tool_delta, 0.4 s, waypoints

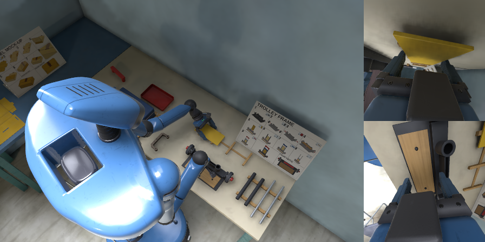R 101 1513 606, 11 98 15, 62 -18 77, 75. L 158 1571 868, 55 71 -44, 63 0 78, 94. Base. Camera 1593, -1 85 52, 100 1 0

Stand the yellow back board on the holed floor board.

R500500500 L500500500500500500460 B500500500
